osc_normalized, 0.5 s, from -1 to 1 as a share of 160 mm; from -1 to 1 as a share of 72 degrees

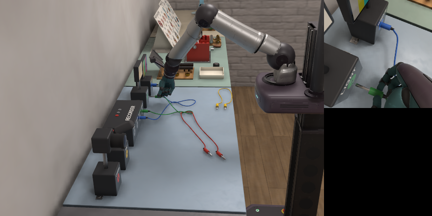R 614 -221 40, 34 43 -83, 0 -89 -46, 2, tips 18 34 106, 18 58 108, 7 45 63, -11 43 56, -22 42 50. Base. Camera 358 1635 864, 12 -90 -42, -99 -11 -4

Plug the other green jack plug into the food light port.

[0.059, -0.017, -0.004, 0.000, 0.000, 0.000, 1.00, 0.000, 0.000, 0.000, 0.000, 0.000, 0.000, 0.000, 0.000, 0.000, 0.000, 0.000, 0.000, 0.000, 0.000, 0.000, 0.000, 0.000, 0.000]
